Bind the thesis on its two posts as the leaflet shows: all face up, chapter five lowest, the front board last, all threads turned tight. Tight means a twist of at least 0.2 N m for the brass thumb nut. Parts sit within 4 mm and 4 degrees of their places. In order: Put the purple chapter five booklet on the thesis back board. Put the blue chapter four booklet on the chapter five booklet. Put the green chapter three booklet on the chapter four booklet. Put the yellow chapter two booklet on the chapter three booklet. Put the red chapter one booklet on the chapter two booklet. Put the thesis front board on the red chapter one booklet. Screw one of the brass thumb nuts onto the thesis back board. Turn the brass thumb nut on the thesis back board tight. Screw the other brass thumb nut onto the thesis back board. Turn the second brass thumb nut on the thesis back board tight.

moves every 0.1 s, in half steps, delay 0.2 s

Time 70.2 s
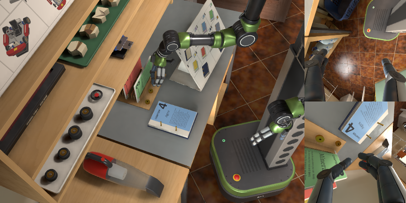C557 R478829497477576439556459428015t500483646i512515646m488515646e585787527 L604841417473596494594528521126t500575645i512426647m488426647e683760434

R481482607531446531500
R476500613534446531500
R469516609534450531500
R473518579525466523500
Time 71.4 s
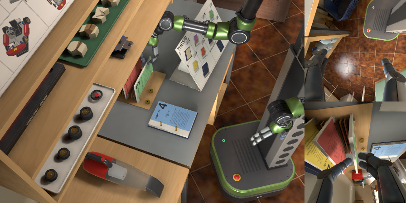C557 R469827526480587454592500461015t500483646i512515646m488515646e581787531 L604841417473596494594528521126t500575645i512426647m488426647e684760434

R470516439
R466524428
R472528440
R484530460
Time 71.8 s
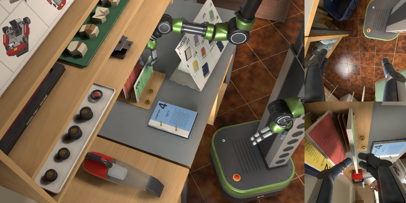C557 R466829519481587454592500461015t500483646i512515646m488515646e578786530 L604841417473596494594528521126t500575645i512426647m488426647e684760434

R491526477500500500500
R496516489
R501508496
hold
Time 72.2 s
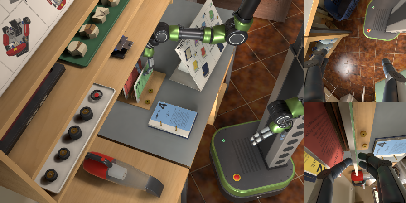C557 R463834514481587454592500462015t500483646i512515646m488515646e576786529 L604841417473596494594528521126t500575645i512426647m488426647e683760434

hold
hold
Rt500505500i500496500m500496500
Ri500495500
Rt500506500m500495500
